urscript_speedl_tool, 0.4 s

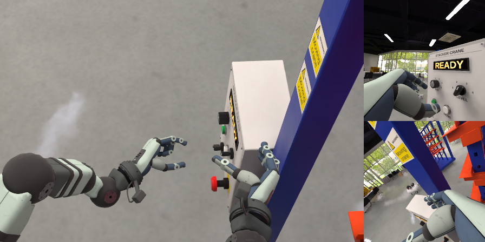R 120 834 447, -44 20 87, 88 27 39, 81, tips 13 -10 103, 18 89 104, 3 90 105, -11 90 102. L 19 1130 606, 92 36 14, -7 51 -86, 24, tips 13 -15 105, 13 -65 105, 6 -37 59, -8 -35 52. Camera 2193, 2 85 53, 100 -2 0

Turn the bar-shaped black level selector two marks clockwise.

speedl(in_tool([0.000, -0.001, 0.002, 0.00, 0.00, 0.00]), a=5) # right
rq_move(0) # right
set_thumb([0.000, 0.000, 0.000]) # right
set_index([0.000, 0.000, 0.000]) # right
set_middle([0.000, 0.000, 0.000]) # right
set_ring([0.000, 0.000, 0.000]) # right
speedl(in_tool([-0.024, 0.006, -0.065, 0.00, 0.00, 0.00]), a=5) # left
rq_move(104) # left
set_thumb([0.000, 0.028, 0.000]) # left
set_index([0.000, -0.029, 0.000]) # left
set_middle([0.000, 0.000, 0.007]) # left
set_ring([0.000, 0.001, 0.003]) # left
